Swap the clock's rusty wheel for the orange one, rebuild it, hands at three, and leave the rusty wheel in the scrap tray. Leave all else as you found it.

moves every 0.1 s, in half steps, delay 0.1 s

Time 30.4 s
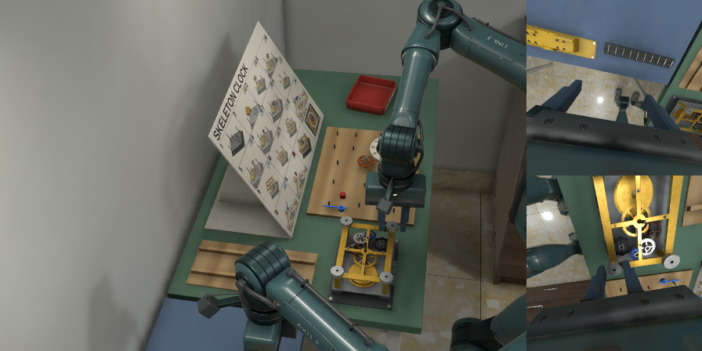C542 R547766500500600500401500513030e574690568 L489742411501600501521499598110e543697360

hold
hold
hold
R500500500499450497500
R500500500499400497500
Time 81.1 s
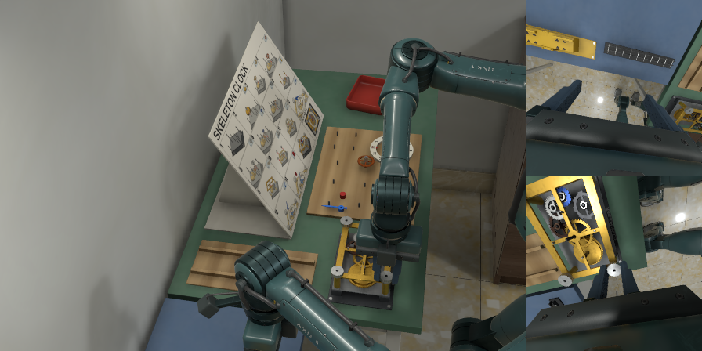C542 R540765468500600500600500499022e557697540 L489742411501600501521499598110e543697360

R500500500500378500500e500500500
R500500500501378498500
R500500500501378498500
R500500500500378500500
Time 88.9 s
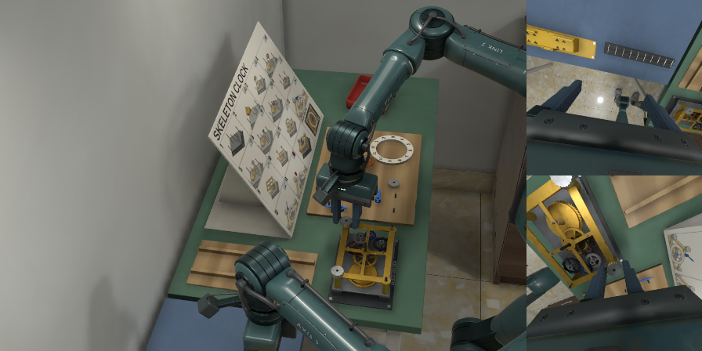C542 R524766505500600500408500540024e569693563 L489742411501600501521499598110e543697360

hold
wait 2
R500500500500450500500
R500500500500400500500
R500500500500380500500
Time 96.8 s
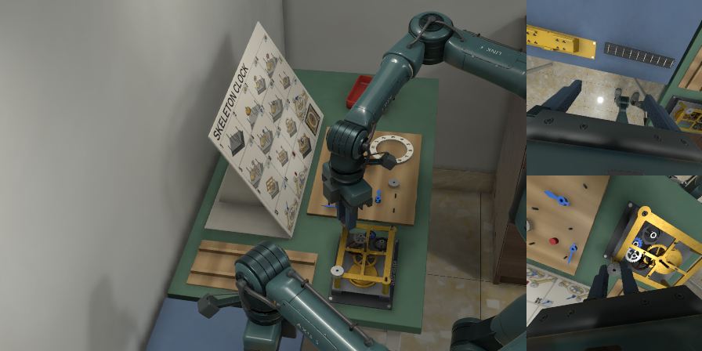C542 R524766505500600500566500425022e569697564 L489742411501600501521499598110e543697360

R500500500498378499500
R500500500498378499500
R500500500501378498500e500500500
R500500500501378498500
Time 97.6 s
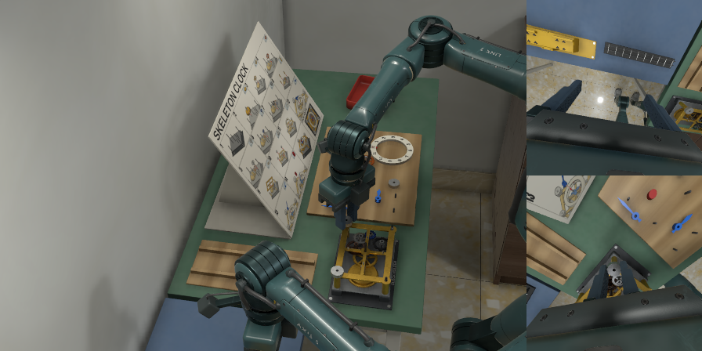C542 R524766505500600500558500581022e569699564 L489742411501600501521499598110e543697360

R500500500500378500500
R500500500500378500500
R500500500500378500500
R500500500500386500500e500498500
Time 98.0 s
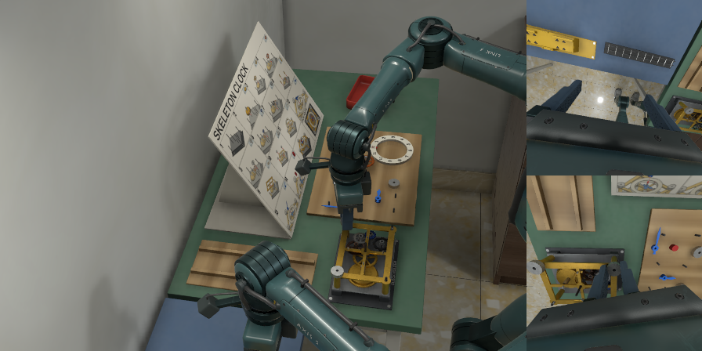C542 R524765505500600500472500596022e569700564 L489742411501600501521499598110e543697360

R500500500500428500500
R500500500500472500500
hold
hold
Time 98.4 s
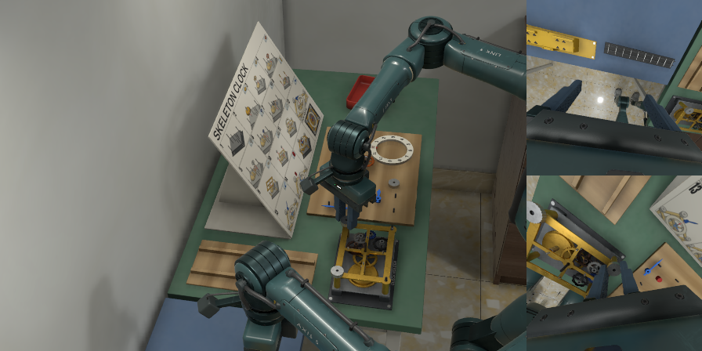C542 R524765505499600500434500575022e569699564 L489742411501600501521499598110e543697360

R500500500500532500510
R500500500500566500507
R500500500500594500500
R500500500500612500500
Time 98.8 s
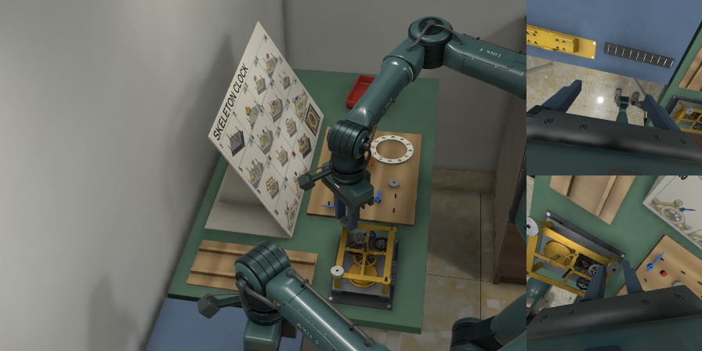C542 R524765505499600500453500588029e569700564 L489742411501600501521499598110e543697360

R500500500500622500500e498492496
R500500500500622500500
R500500500500622500500
R500500500500622500500
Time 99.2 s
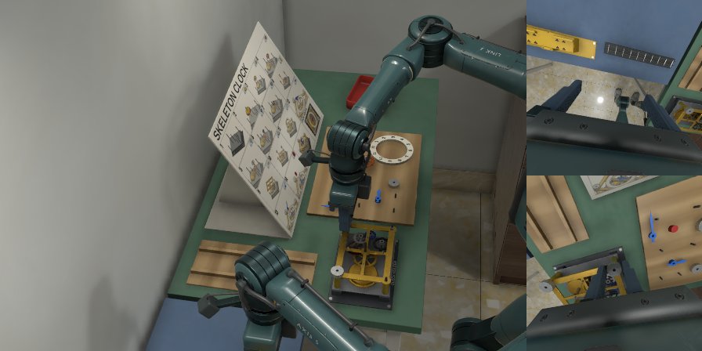C542 R524765505500600500536500593029e569699564 L489742411501600501521499598110e543697360

R500500500502622501500
R500500500502622501500e498492496
R500500500500622500500
R500500500500622500500
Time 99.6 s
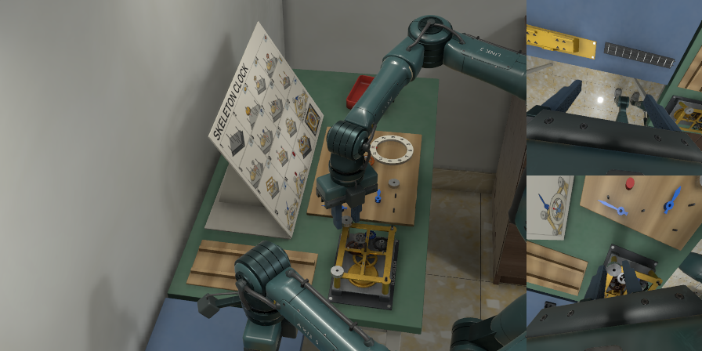C542 R524766505500600501595500530029e569698564 L489742411501600501521499598110e543697360

R500502500500622500500
R500500500500622500500
R500500500502622501500e502492501
R500500500502622501500
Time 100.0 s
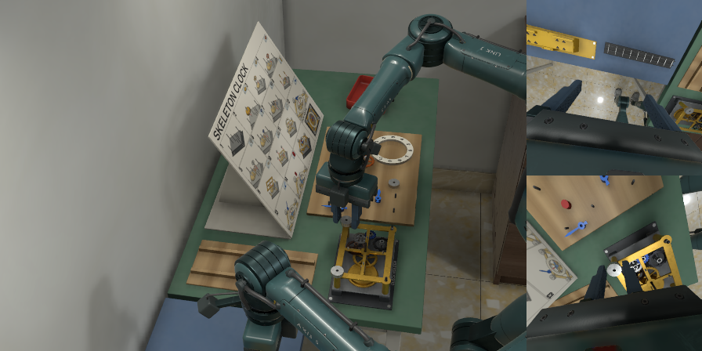C542 R524766505501600500576499435029e569697564 L489742411501600501521499598110e543697360

R500500500502622501500
R500500500500620500500e502492501
R500500500500622500500
R500498500502622501500
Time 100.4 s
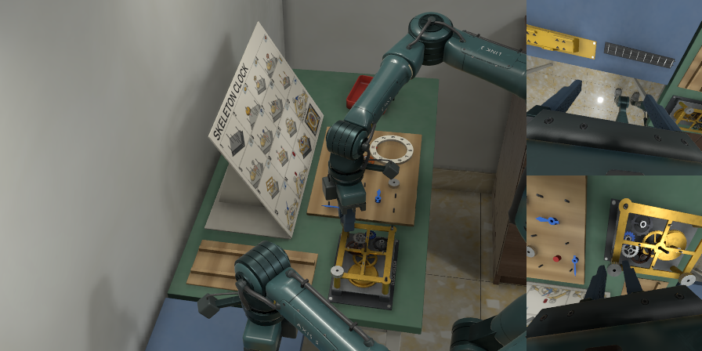C542 R524766505500600500509500400029e569696564 L489742411501600501521499598110e543697360

R500500500502622501500
R500500500500622500500
R500500500500624500500e499490497
R500500500500624500500
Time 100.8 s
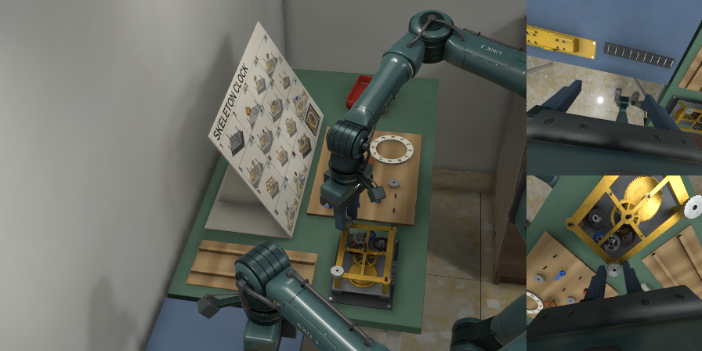C542 R524766505500600500420500440029e569695563 L489742411501600501521499598110e543697360

R500500500502622501500
R502500501502614501500
R500500500500572500500
R500500500500528500500
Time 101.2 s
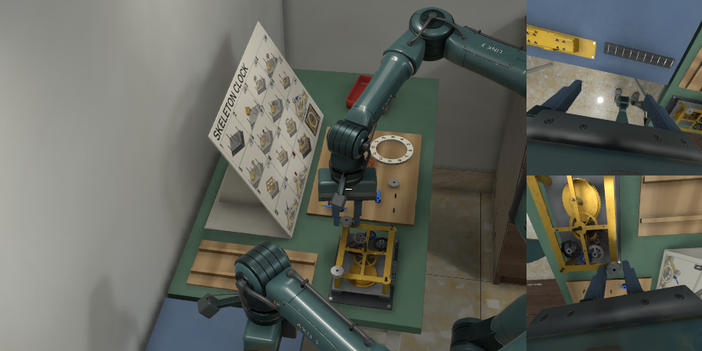C542 R524766505500600500401500512029e569694563 L489742411501600501521499598110e543697360

hold
hold
R500500500500468500471
R500500500498434499500
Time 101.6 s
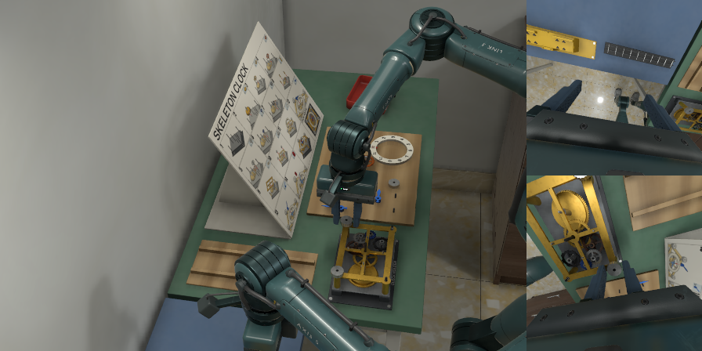C542 R524766505500600500402500522028e569694563 L489742411501600501521499598110e543697360

R500500500498406499500e500500500
R500500500500388500500
R500500500500378500500
R500500500500376500500
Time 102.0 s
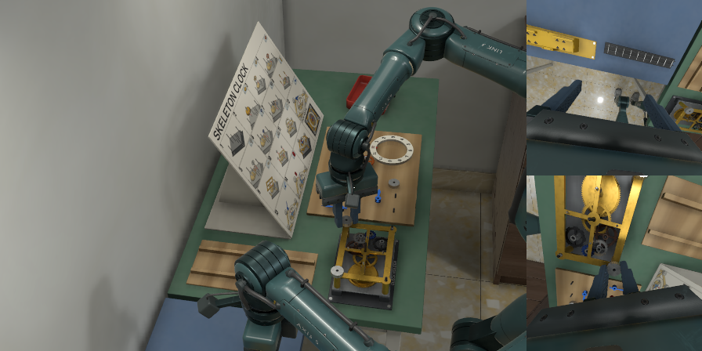C542 R524766505500600500412500452022e569695563 L489742411501600501521499598110e543697360

R500500500500378500500
R500500500500378500500
R500500500500378500500
R502500501498378499500e500500500
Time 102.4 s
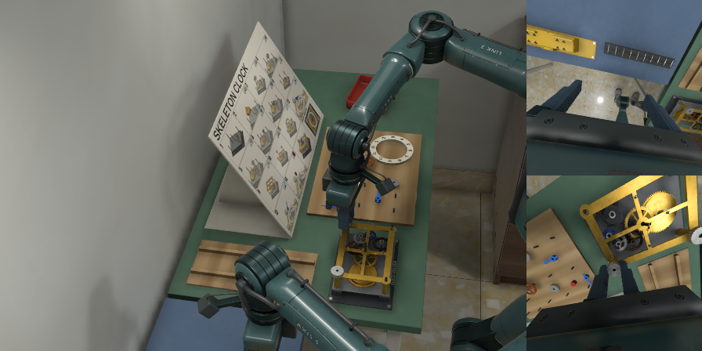C542 R524765505500600500472500404022e569696564 L489742411501600501521499598110e543697360

R502500501499378497500
R502500501501378498500
R502500501500378500500
R502500501498378499500
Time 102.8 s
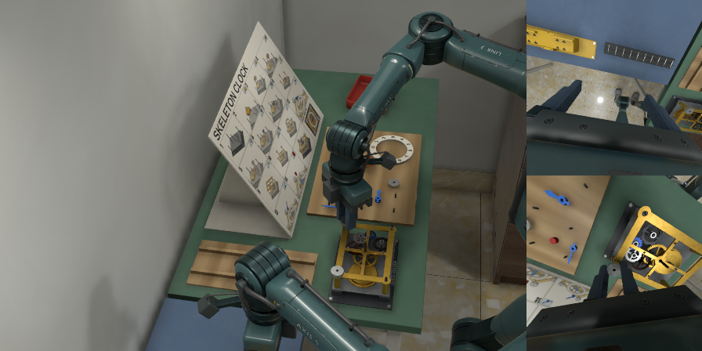C542 R524765505500600500567500425022e569697564 L489742411501600501521499598110e543697360

R502500501498378499500
R502500501500378500500e500500500
R502500501501378498500
R500500500501378498500
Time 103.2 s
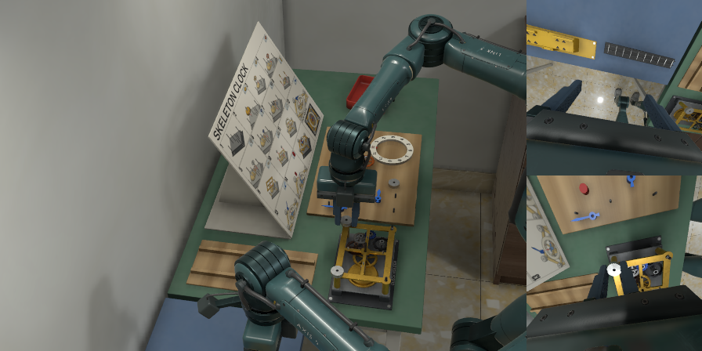C542 R524765505500600500600500494022e569698564 L489742411501600501521499598110e543697360

R500500500501378498500
R499500502499378497500
R499500502499378497500e500500500
R499500502500378500500
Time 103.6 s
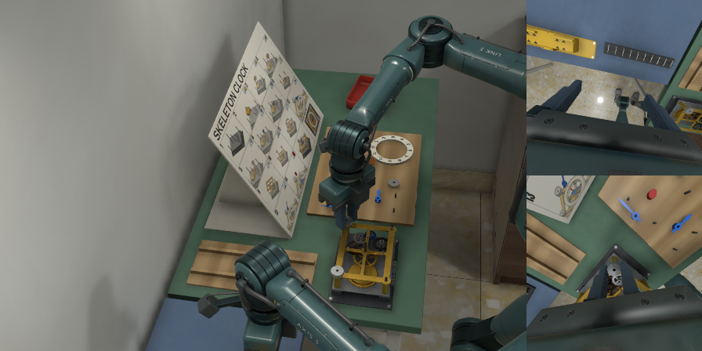C542 R524765505500600500558500582022e569699564 L489742411501600501521499598110e543697360

R500500500500378500500
R500500500500378500500
R500500500500378500500
R500500500500386500500e500500500
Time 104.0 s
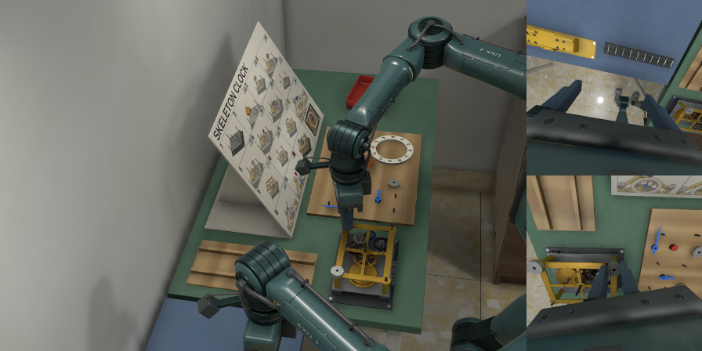C542 R524765505500600500483500599022e569700564 L489742411501600501521499598110e543697360

R500500500500428500500
R500500500500472500500
hold
hold
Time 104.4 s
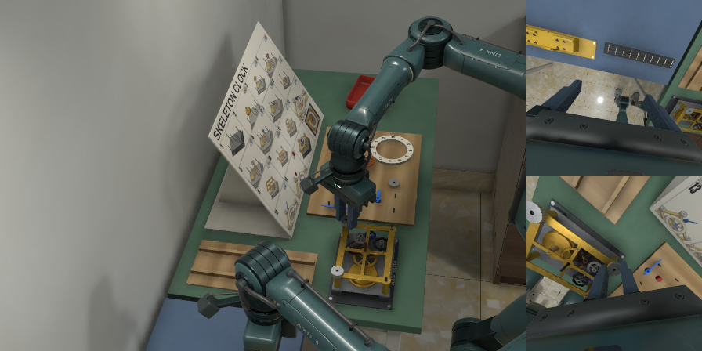C542 R524765505499600500435499576022e569700564 L489742411501600501521499598110e543697360

R500500500500532500510
R500500500500566500507
R500500500500594500500
R500500500500612500500e498492496
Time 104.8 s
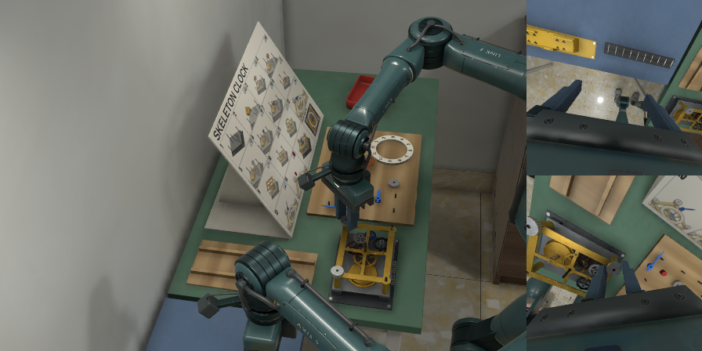C542 R524765505500600500461500592029e569700564 L489742411501600501521499598110e543697360

R500500500500622500500
R500500500500622500500
R500500500500620500500
R500500500502622501500
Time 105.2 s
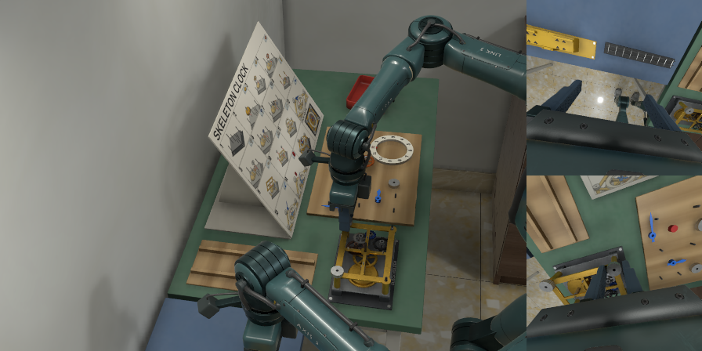C542 R524765505500600500536500593029e569699564 L489742411501600501521499598110e543697360

R500500500502622501500e498492496
R500500500500622500500
R500500500500622500500
R500500500500622500500
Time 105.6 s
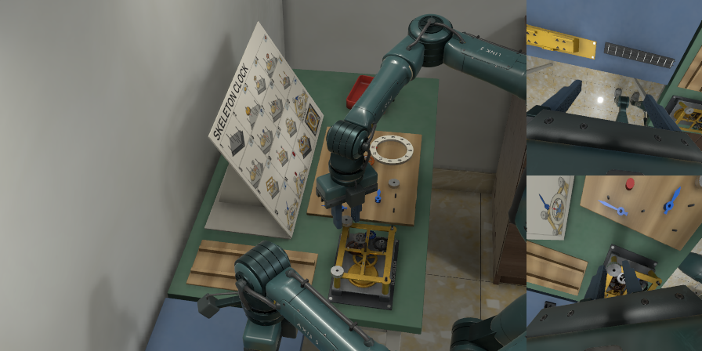C542 R524765505500600500598500520029e569698564 L489742411501600501521499598110e543697360

R500500500502622501500
R500500500502622501500e502490501
R500500500502622501500
R500500500500624500500
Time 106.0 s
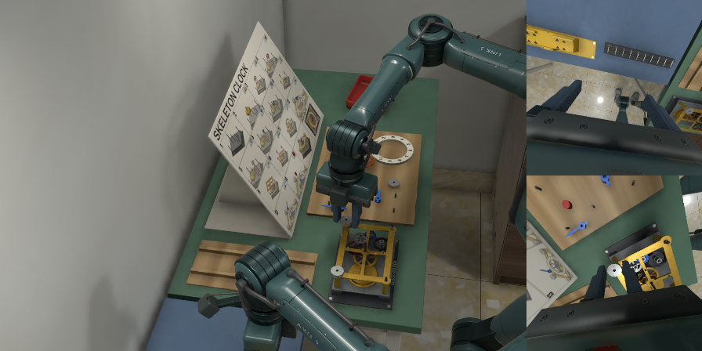C542 R524765505500600500583500445029e569697564 L489742411501600501521499598110e543697360

R500500500500622500500
R500500500502622501500
R500500500502622501500e499490497
R500500500502622501500
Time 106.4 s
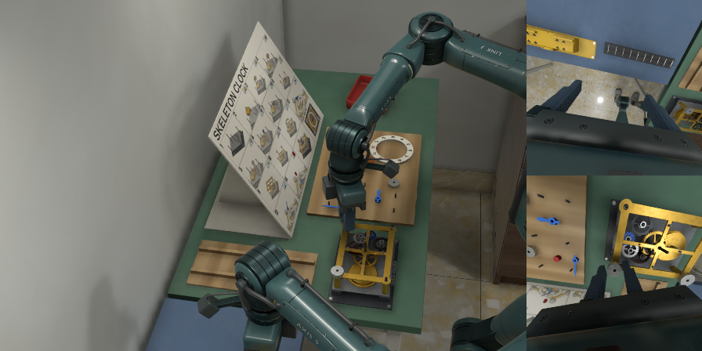C542 R524766505500600500497500400029e569696564 L489742411501600501521499598110e543697360

R500500500500622500500
R500500500500622500500
R500500500500622500500
R500500500502622501500e499488497
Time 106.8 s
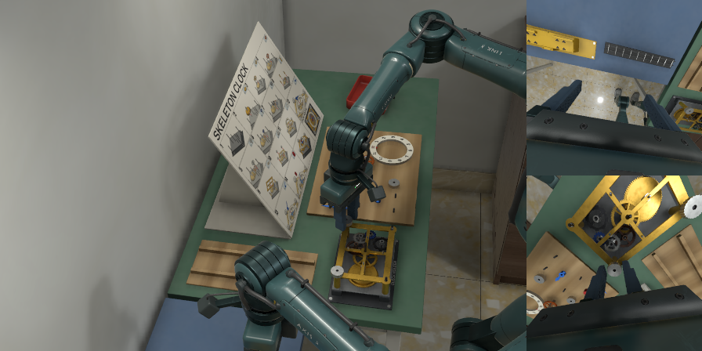C542 R524766505500600500427500431029e569695564 L489742411501600501521499598110e543697360

R500500500502622501500
R500498500502614501500
R500500500500574500500
R500500500500528500500
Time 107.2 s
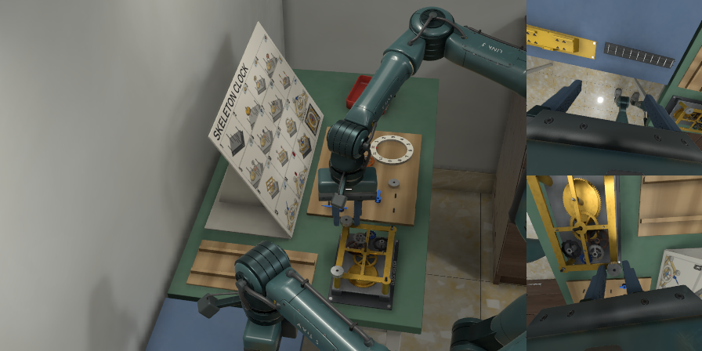C542 R524765505500600500402500519029e569693563 L489742411501600501521499598110e543697360

hold
hold
R500500500500458500471
R500500500498416499500
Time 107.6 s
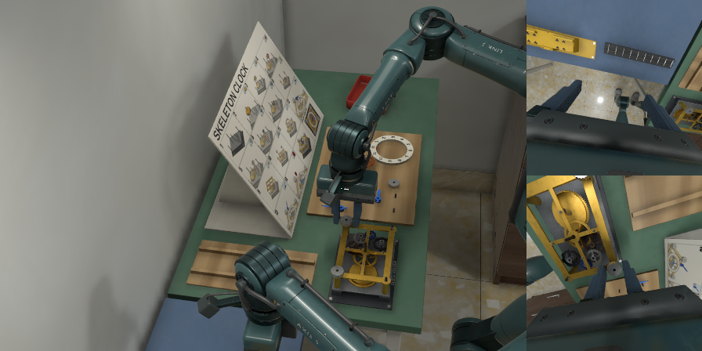C542 R524765505500600500402500521029e569694563 L489742411501600501521499598110e543697360

R500500500498392499500
R500500500500384500500e500502500
R500500500500378500500
R500500500500378500500
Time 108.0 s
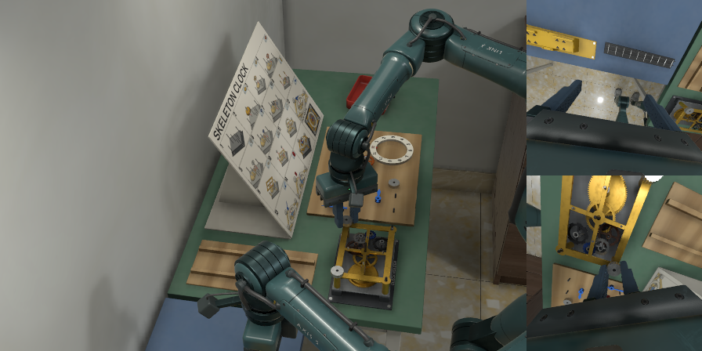C542 R524765505500600500411500454022e569695563 L489742411501600501521499598110e543697360

R500500500500378500500
R500500500500378500500
R500500500498378499500e500500500
R500500500498378499500
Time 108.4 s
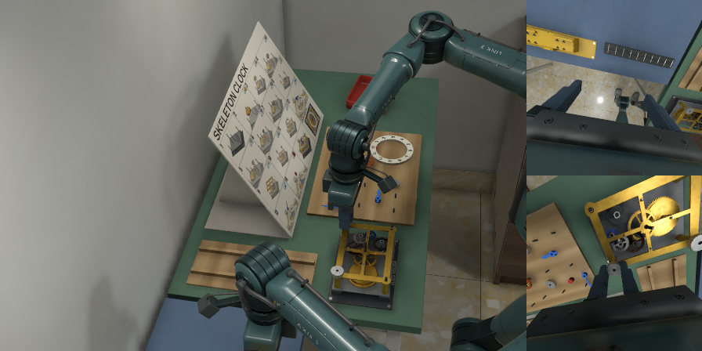C542 R524765505500600500491500400022e569696564 L489742411501600501521499598110e543697360

R500500500500376500500
R500500500500376500500
R500500500498378499500
R500500500498378499500
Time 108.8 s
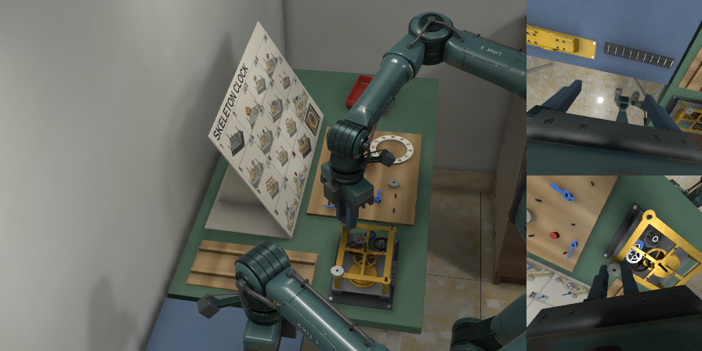C542 R524765505500600500573500431022e569697564 L489742411501600501521499598110e543697360

R500500500498378499500
R500500500498378499500e500498500
R500500500500378500500
R500500500501378498500
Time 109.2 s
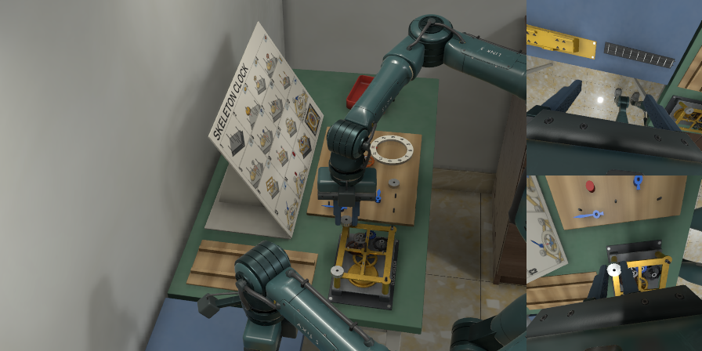C542 R524765505500600500600500503022e569698564 L489742411501600501521499598110e543697360

R500500500501378498500
R500500500500378500500
R500500500498378499500
R500500500499378497500
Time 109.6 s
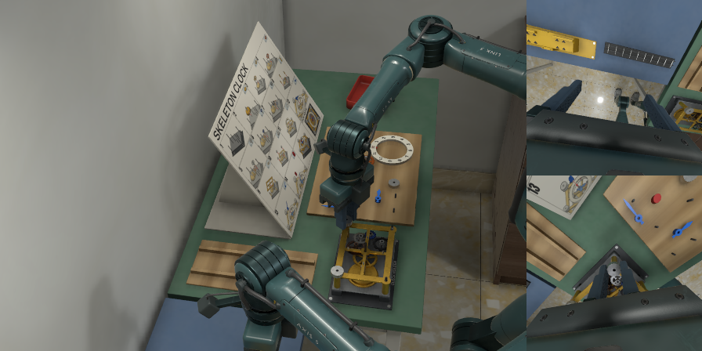C542 R524765505499600500560500580022e569699564 L489742411501600501521499598110e543697360

R500500500500376500500e500498500
R500498500500378500500
R500496500500378500500
R500496500500386500500
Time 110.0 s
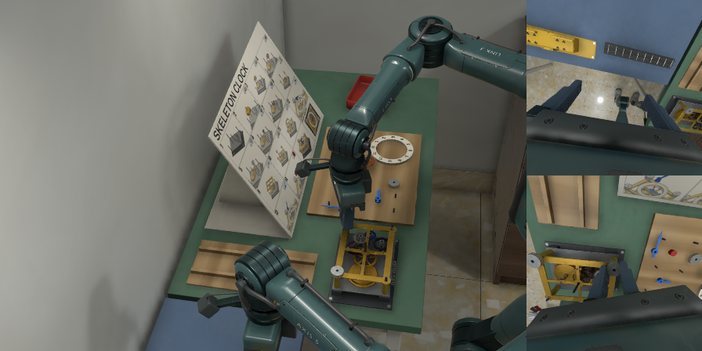C542 R524765505500600500464500593022e570699564 L489742411501600501521499598110e543696360

R500498500500428500500
R500500500500472500500
hold
hold
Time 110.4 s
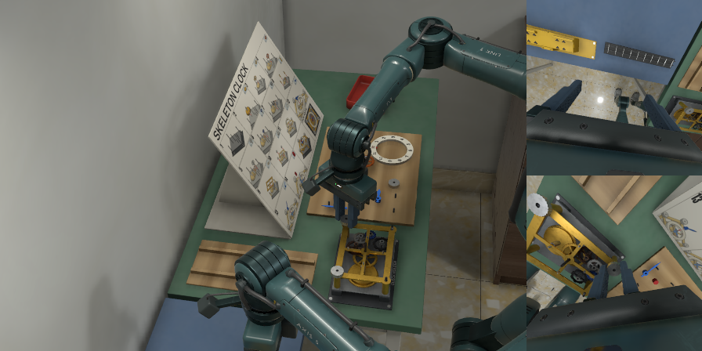C542 R524765505499600500428500570022e570700565 L489742411501600501521499598110e543696360

R502480501
R504462505501506498500
R518462523500530500500
R535474543500560500500e540482542
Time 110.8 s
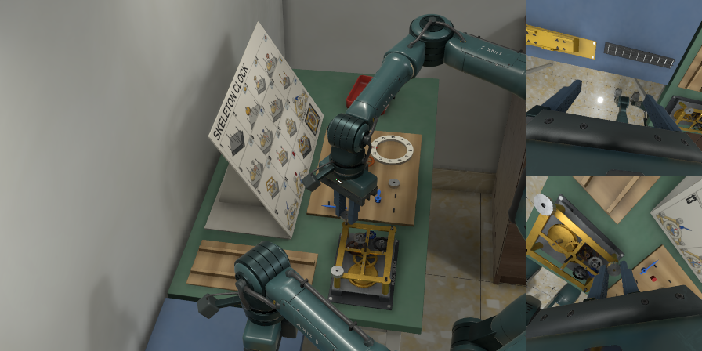C542 R525760506500600500431500572022e572697567 L489742411501600501521499598110e543696360

R548494558500584500500e554486553
R553508566500598500500
R557518571500604500500
R559520575501604498500
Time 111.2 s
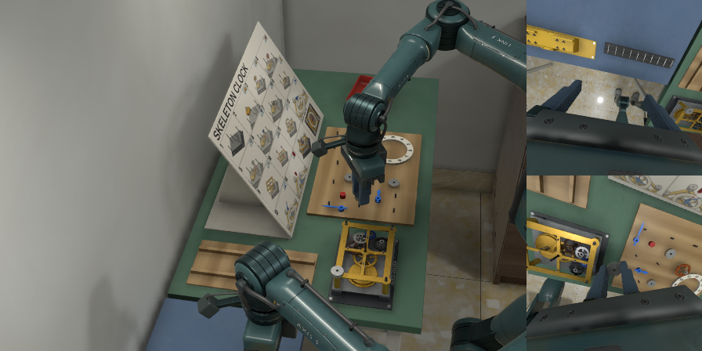C542 R535759519499600500487500599022e585696579 L489742411501600501521499598110e543697360

R563522577501604498500
R564522578500604500500
R564522578500604500500e597510542
R563522577501604498500e598508535
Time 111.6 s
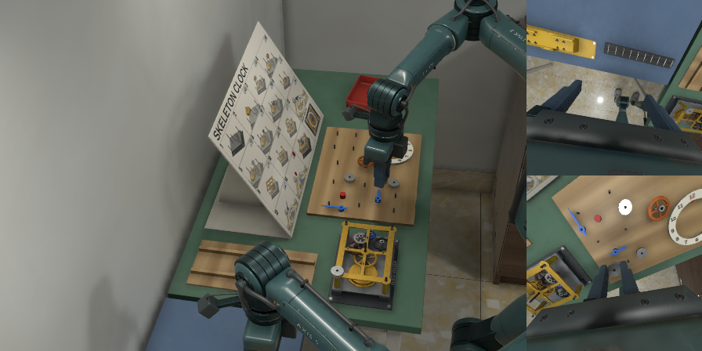C542 R546763533499600500552500585022e599699587 L489742411501600501521499598110e543697360

R559522572501604498500
R554528564500604500500
R540542549500604500500
R527554533501602498500
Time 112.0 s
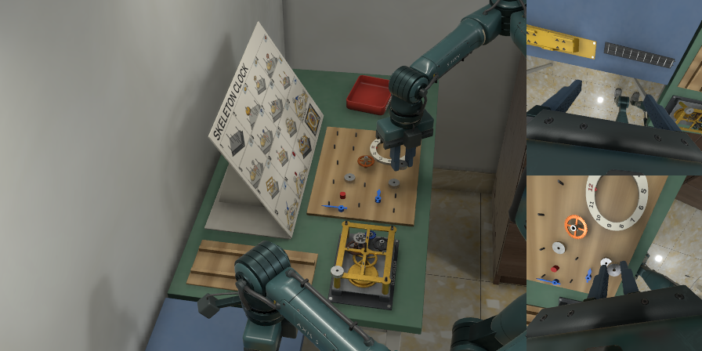C542 R559768549500600500597500525022e619702593 L489742411501600501521499598110e543696360

R511550516503584499500
R504536505502564501500
R500518500500536500500
R500506500
